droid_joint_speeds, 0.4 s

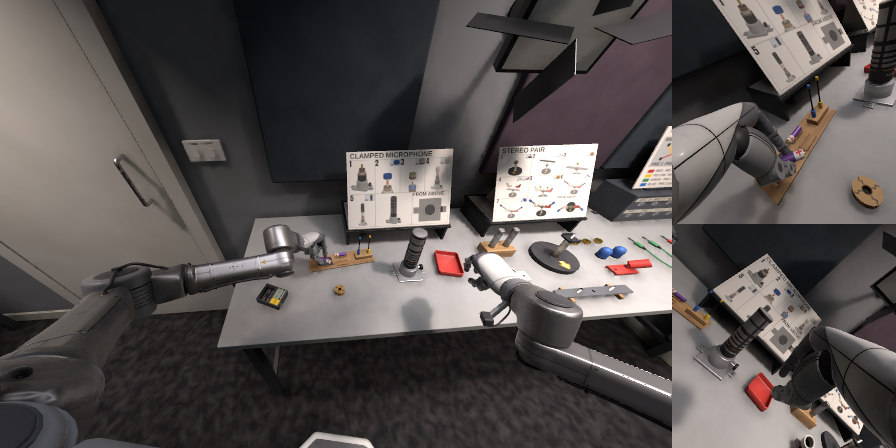R joints 12 73 -47 128 -15 -48 76, 563 -329 182, 48 -8 -88, 86 23 45, 7, tips 16 34 135, 17 66 135, 6 47 81, -11 44 72. L joints 43 46 -66 100 32 -39 63, 671 110 73, 0 -31 -95, -95 29 -9, 4, tips 16 -34 134, 17 -59 136, 7 -49 68, -11 -46 61. Torso joints 800. Base. Camera 139 8 707, 75 8 -66, 11 -99 0

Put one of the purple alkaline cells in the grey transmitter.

[0.00, 0.00, 0.00, 0.00, 0.00, 0.00, 0.00, 0.93, 0.000, 0.000, 0.000, 0.000, 0.000, 0.000, 0.000, 0.000, 0.000, 0.000, 0.000, 0.000, 0.52, 0.35, -0.57, 0.01, 1.36, 0.50, -1.22, 1.00, 0.000, -0.001, 0.000, 0.000, 0.000, 0.000, 0.000, 0.000, 0.000, 0.000, 0.000, 0.000, 0.000, 0.000, 0.000, 0.000]
